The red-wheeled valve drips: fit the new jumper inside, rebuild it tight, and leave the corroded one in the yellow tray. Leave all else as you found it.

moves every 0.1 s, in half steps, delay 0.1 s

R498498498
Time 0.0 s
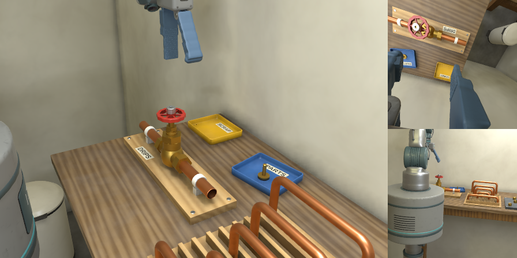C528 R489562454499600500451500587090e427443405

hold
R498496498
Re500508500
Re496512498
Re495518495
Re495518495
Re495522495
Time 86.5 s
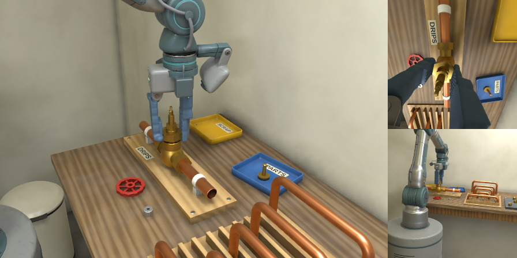C528 R494596422499600500594501533037e415491387

R484496514500376498500
R481496510500374498500
R479496506500374498500
R478496499500374498500
R476496495500374498500
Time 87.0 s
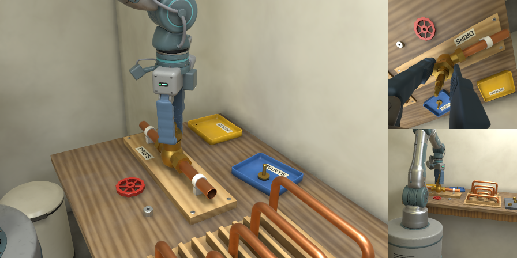C528 R490596425499600500514500599037e413490388

R479496491500374498500
R482496486500376500500
R484496482500376500500
R488496479500376500500
R493496477500376500500
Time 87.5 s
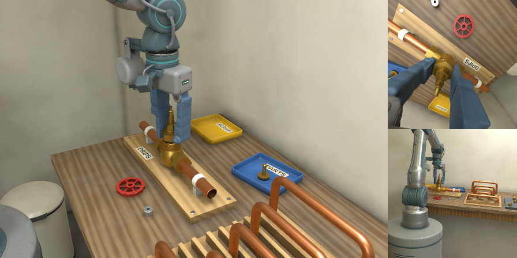C528 R486595424500600500425500566037e409489386

R497496475500376500500
R501496474500374500500
R507496477500374500500
R511496477500376498500
R516496482500376498500
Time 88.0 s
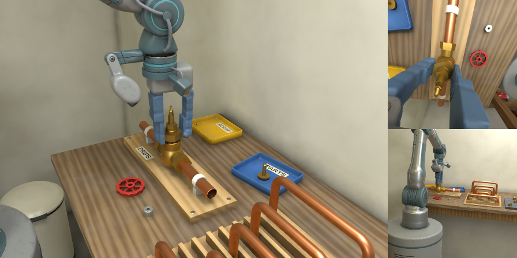C528 R485595418499600500411500454037e407489384

R518496484500376498500
R520498488500376498500
R515494494500402498500
R506488497500448498500
R502486498
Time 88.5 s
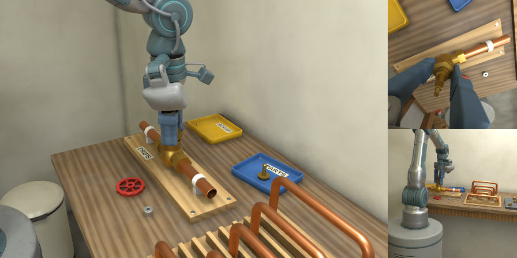C528 R489595416499600500488500401037e409489384

hold
R498496498500500500500
hold
hold
R498480500500502500500
R496464502500508500500
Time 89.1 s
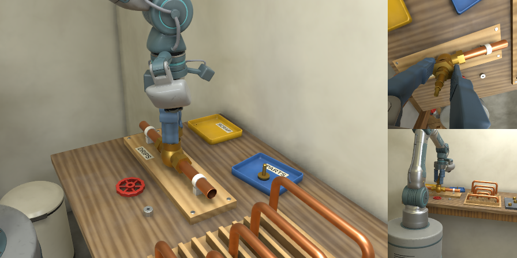C528 R489594415500600500490500400037e409489384

R485456504500532500500
R471462507500560500500
R456476515500590500500
R443488520500608500500
R439502523502616500500
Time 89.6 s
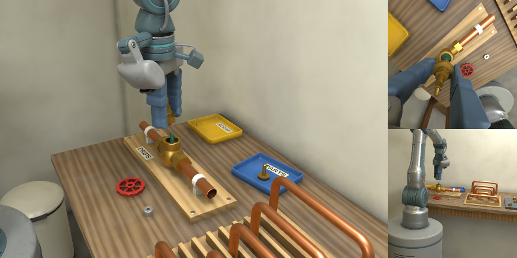C528 R483586418500600500446500416037e402488382

R441510523502618500500
R447516526502618502500
R451520526502618502500
R453526525502618500500
R453532523502618500500
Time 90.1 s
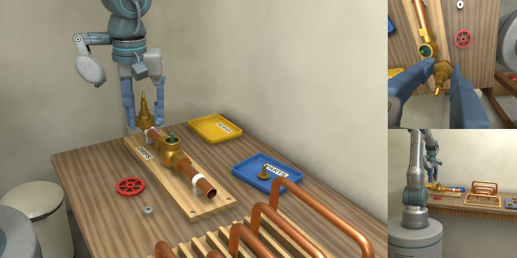C528 R470590424500600500400500503037e395487380

R455542525502618500500
R457552523502614500500
R461568520502594500500
R468578514502570500500
R479570508502538500500
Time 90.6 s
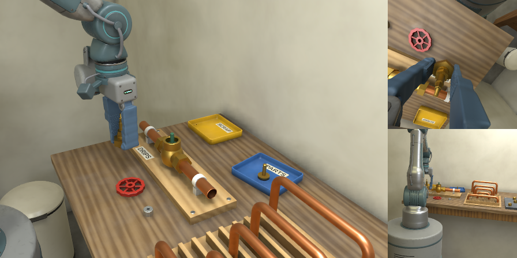C528 R459604429500600499442500581037e395487381

R490552501
R496532500502502500500
R498520498
R500508500
hold
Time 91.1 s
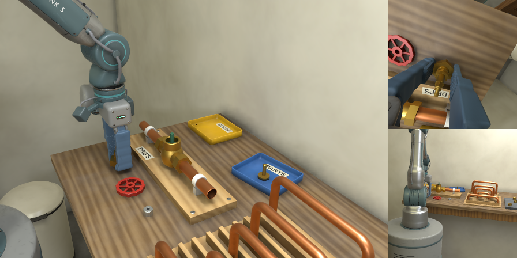C528 R457615430500600500452500588037e401488385

hold
R500502500500500500516
hold
hold
R498500498
hold
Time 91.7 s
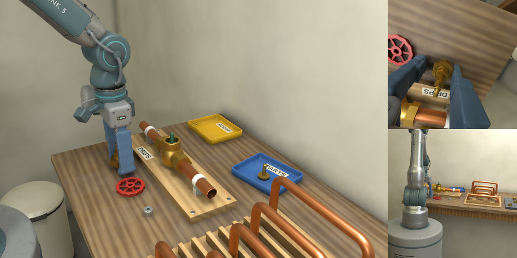C528 R458616430500600500452500588053e402488386

hold
hold
R496484502
R495464505
R496432504
R498408500502504498500
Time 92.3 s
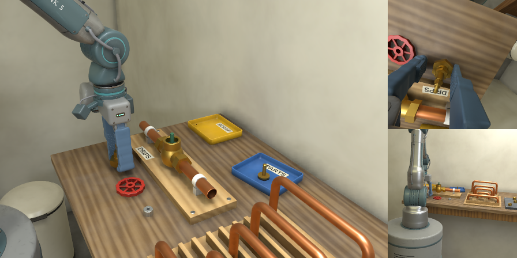C528 R457614430499600500452500588053e400488384

R508396497507520491500
R519404496514540484475
R533430492527566473500
R546458489540584466500
R552474484546594469500
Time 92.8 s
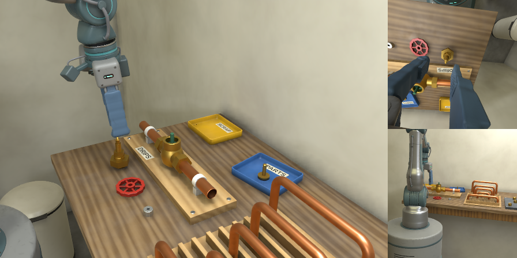C528 R461591431512599509475495597039e384487372

R558480483549598480500
R563484479543600497500
R567486476537602514500
R578492473525600527500
R582498471516592534500
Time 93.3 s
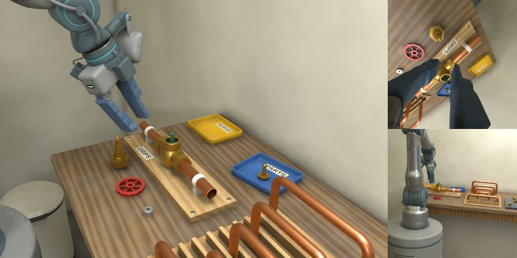C528 R476586426536591521553462576028e377488370

R567506476507562527500
R546512483500532514500
R521508488500510504500
R511504495500504500500
R504500496
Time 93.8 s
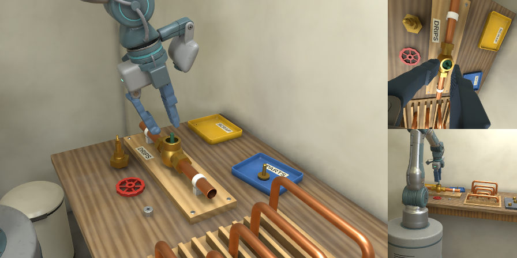C528 R490588421525596512588472539028e394487378

hold
hold
hold
R502512500498498500486
R506526503
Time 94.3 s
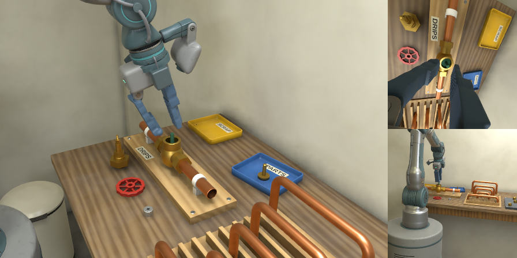C528 R491588421526596512588471538028e395487379

R504534502
R500530500
R494522497
R494514497
hold
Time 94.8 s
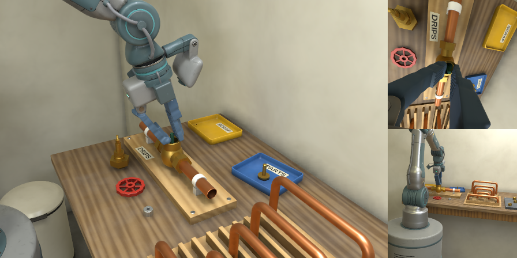C528 R492596421526596511588472539014e399488380

hold
R496504498498500502492
hold
hold
R496504498500500500500
hold
